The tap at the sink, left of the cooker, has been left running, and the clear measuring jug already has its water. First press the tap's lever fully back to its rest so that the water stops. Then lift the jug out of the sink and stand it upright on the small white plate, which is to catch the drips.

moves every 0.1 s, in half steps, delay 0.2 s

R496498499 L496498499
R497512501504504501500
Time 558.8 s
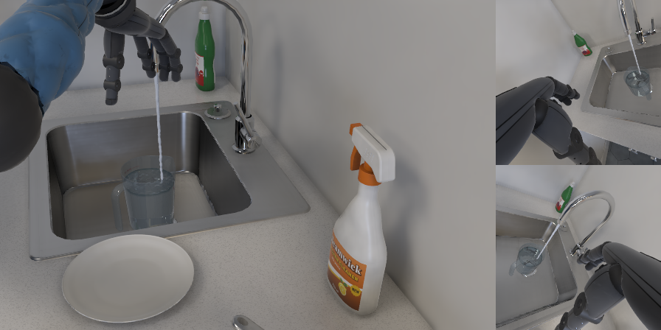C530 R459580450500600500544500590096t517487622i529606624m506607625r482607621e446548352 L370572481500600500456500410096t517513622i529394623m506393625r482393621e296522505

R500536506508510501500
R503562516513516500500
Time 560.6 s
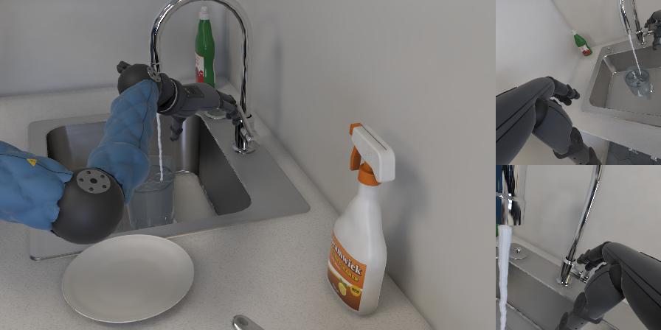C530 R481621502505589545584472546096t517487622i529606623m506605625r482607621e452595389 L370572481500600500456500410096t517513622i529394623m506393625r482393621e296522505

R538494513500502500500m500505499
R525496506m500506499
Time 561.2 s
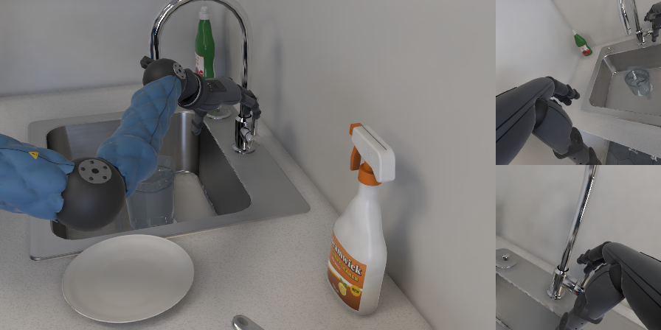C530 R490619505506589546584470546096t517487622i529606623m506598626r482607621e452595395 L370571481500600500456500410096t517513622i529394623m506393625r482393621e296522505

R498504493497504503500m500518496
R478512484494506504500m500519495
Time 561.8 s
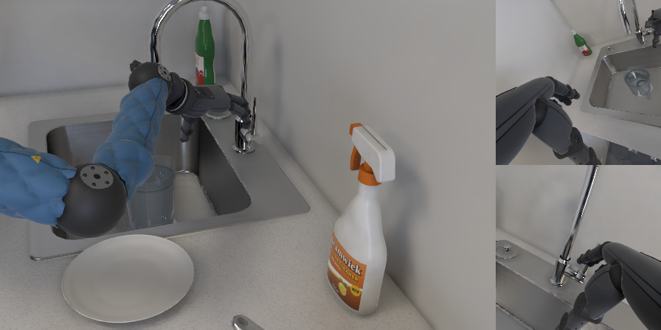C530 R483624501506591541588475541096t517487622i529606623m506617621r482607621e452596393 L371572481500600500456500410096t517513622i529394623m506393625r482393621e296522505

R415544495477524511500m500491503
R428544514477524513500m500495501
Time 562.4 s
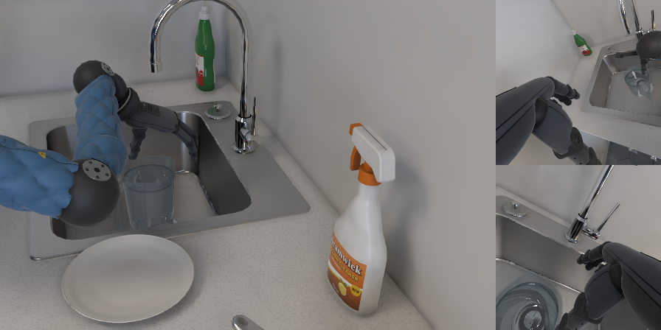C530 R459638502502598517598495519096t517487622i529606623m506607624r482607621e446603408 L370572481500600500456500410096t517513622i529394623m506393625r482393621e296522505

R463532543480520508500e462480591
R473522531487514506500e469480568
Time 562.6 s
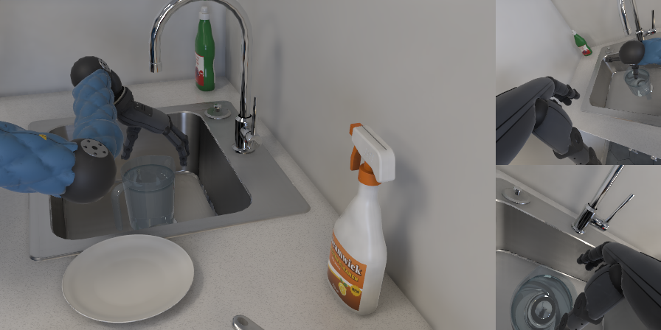C530 R454643507498600509599501510096t517487622i529606623m506607624r482607621e443602419 L370572481500600500456500410096t517513622i529394623m506393625r482393621e296522505

R482510517492510504500e481484540
hold
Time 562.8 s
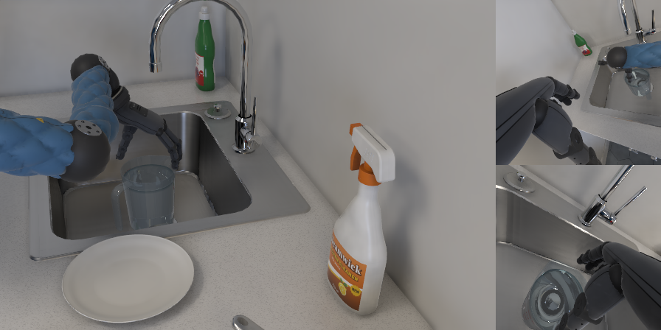C530 R450647511496600502600504503096t517487622i529606623m506607624r482607621e439599430 L370572481500600500456500410096t517513622i529394623m506393625r482393621e296522505

hold
R498498499
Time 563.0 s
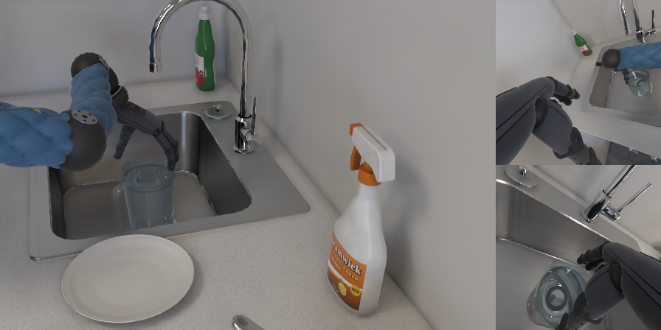C530 R448648513495600500600505499096t517487622i529606623m506607624r482607621e437597434 L370572481500600500456500410096t517513622i529394623m506393625r482393621e296522505

hold
hold
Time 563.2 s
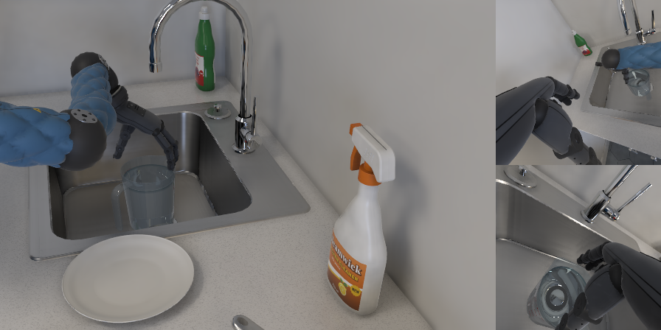C530 R449648513495600500600505499096t517487622i529606623m506607624r482607621e437597435 L370571481500600500456500410096t517513622i529394623m506393625r482393621e296522505

Rt500499500i500502499m500501500
Rt500493497i501509496m500505498r500502499
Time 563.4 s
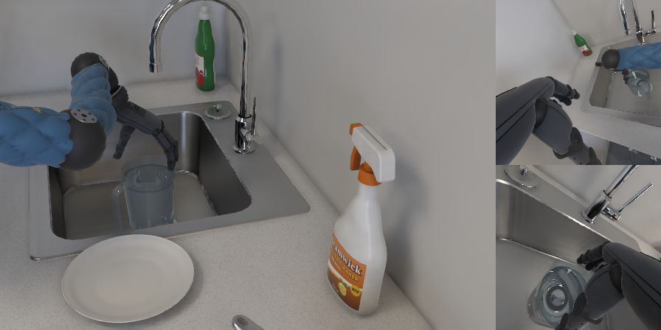C530 R448648513495600500600505499096t517487622i529606623m506607624r482607621e437597435 L370572481500600500456500410096t517513622i529394623m506393625r482393621e296522505

Rt500484492i501513492m500514492r499510495
Rt500481488i502520486m500516489r499514491
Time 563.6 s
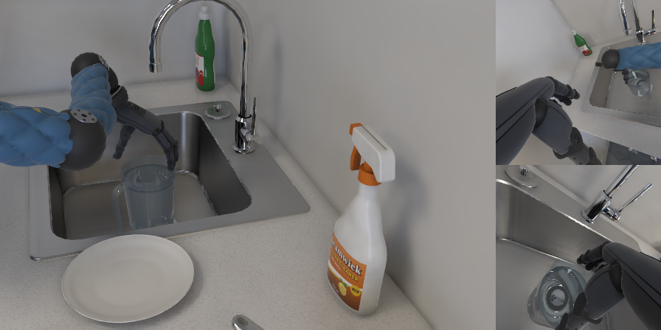C530 R448648513495600500600505500096t517486622i529606623m506607624r482607621e437597435 L370572481500600500456500410096t517513622i529394623m506393625r482393621e296522505

Rt500483488i502517486m500515488r498520485
Rt500490491m500512490
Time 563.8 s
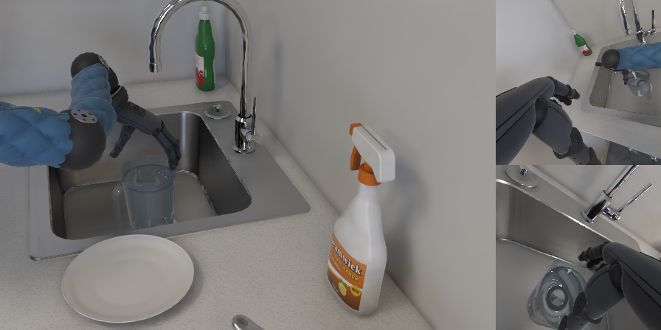C530 R448648513495600500600505500096t517476617i530615619m506616620r481613618e437597435 L370572481500600500456500410096t517513622i529394623m506393625r482393621e296522505

Rr499509492
hold
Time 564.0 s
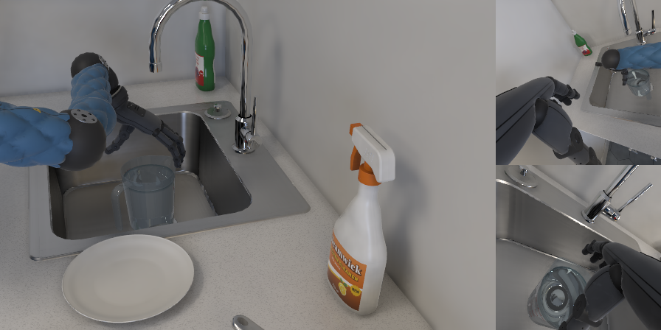C530 R448648513495600500600505500096t517466609i531627609m506625612r480625609e437597435 L370572481500600500456500410096t517513622i529394623m506393625r482393621e296522505

Ri500499501m500500501r500499500
R499508497t500505504i499494505m500495505r500495504
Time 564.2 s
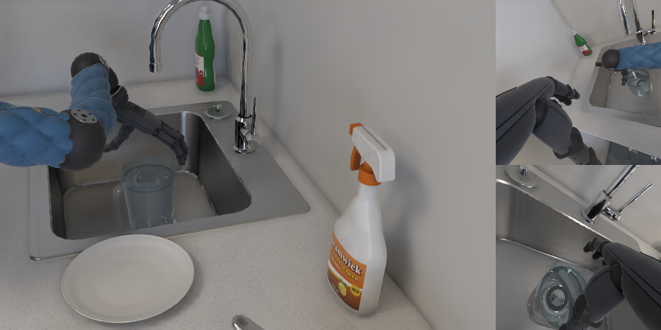C530 R448648513495600500600505500096t517463606i532630607m506630608r480630605e437597435 L370572481500600500456500410096t517513622i529394623m506393625r482393621e296522505

R499524496r500496504e499498502
R499536496t500505503i499494504m500494504r500496504e499496502
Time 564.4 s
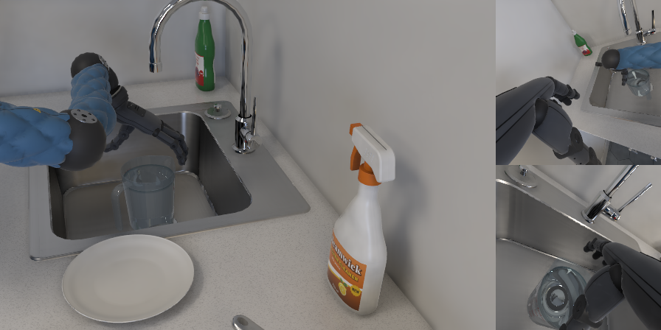C530 R449648513495600500600505500096t517463606i532629607m506630609r480629605e437597435 L370572481500600500456500410096t517513622i529394623m506393625r482393621e296522505

R501536496t500503504i499495504m500494504r500496504e499494504
R499526497t500504505i499496504m500494504r501495504e498496506
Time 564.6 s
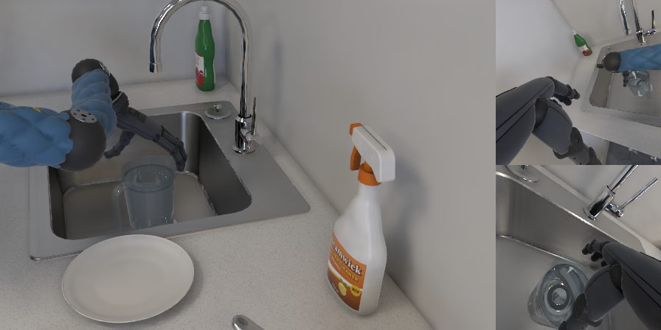C530 R449652513495600500600505500096t517467609i531624611m506626612r480626608e437597435 L370571481500600500456500410096t517513622i529394623m506393625r482393621e296522505

Rt500505505i500496503m500495504r501495504e499496504
Rt500505503i499494504m500496504r501495504
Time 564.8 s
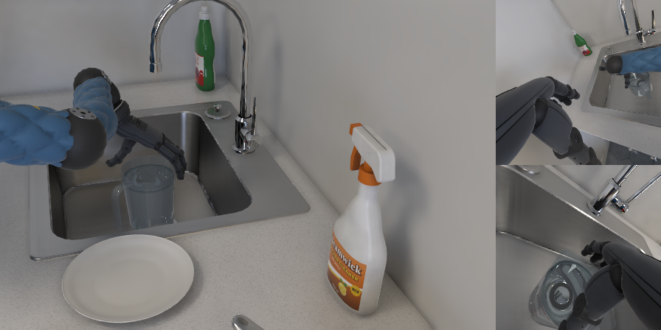C530 R449657512495600499600505500096t517469612i531621613m506622615r480624610e437597435 L370572481500600500456500410096t517513622i529394623m506393625r482393621e296522505

R498496499t500504502i499494504m500495503r501495504
Rm500494503r501495504
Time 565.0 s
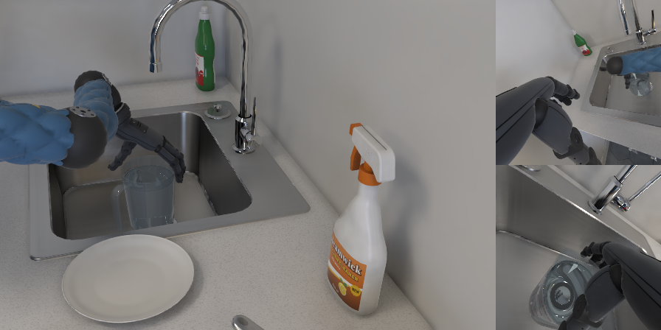C530 R449657513495600500600505500096t517472615i531619615m506619617r481620613e437596435 L370572481500600500456500410096t517513622i529394623m506393625r482393621e296522505

Ri500497502m500494503r501494504
Rt500501500i500500499m500496503r501493504
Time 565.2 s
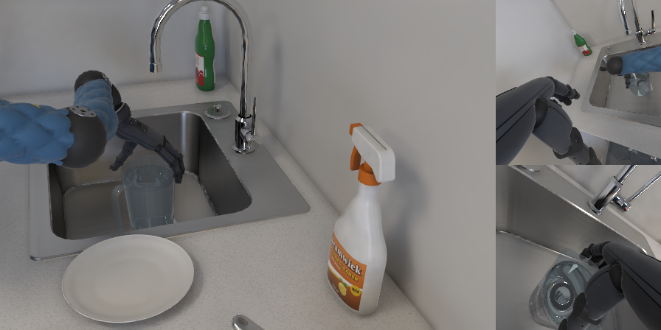C530 R449657513495600500600505499096t517475616i530616618m506616619r481617615e437596435 L370572481500600500456500410096t517513622i529394623m506393625r482393621e296522505

Rt500501500m500501500r501493503
Rt500503500i500501499r501494503
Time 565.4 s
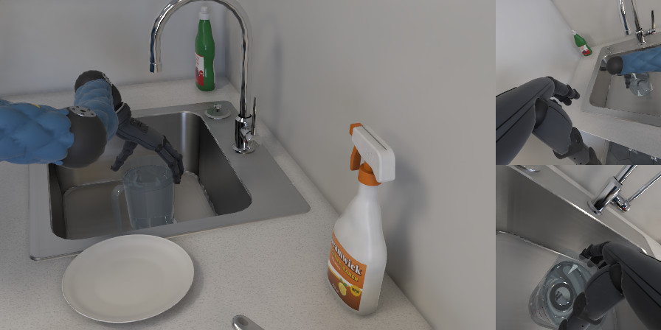C530 R449657513495600500600505499096t517476617i530615618m506613621r481614618e437596435 L370572481500600500456500410096t517513622i529394623m506393625r482393621e296522505

Rt500504502i500502499r501495501
Rt500505502r500495501
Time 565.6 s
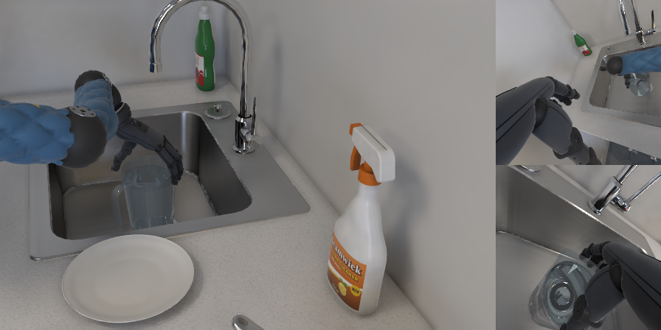C530 R449657513495600500600505500096t517477617i530615617m506614621r482609620e437596435 L370572481500600500456500410096t517513622i529394623m506393625r482393621e296522505

Rt500505503r500501500
Rt500505503r500501500
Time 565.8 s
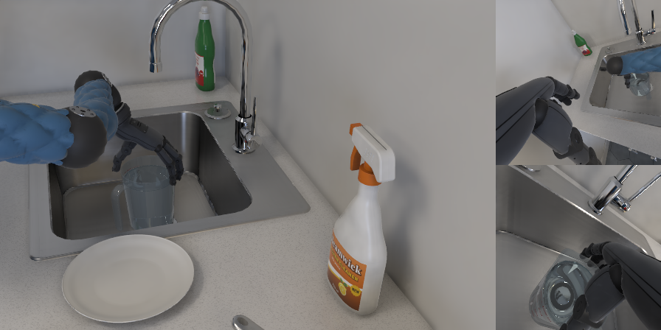C530 R449657513495600500600505500096t517479618i530616617m506615620r482607621e437596435 L370572481500600500456500410096t517513622i529394623m506393625r482393621e296522505

Rt500503502m500499500r500503499
Rt500516503i500492503m500494501r500503499
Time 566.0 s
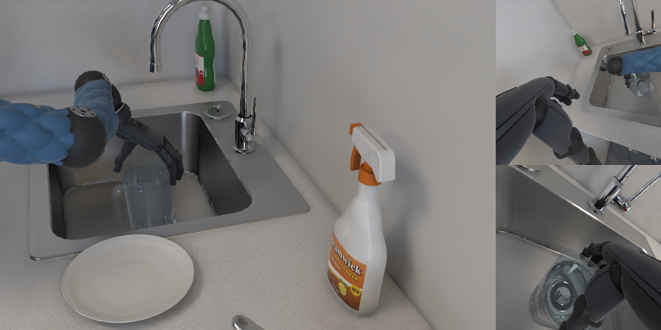C530 R449657513495600500600505500096t517481619i530617617m506615620r482607621e437596435 L370572481500600500456500410096t517513622i529394623m506393625r482393621e296522505

Rt500532505i499484506m500489503r500502499
Rt501543503i499478506m500485503r500498500
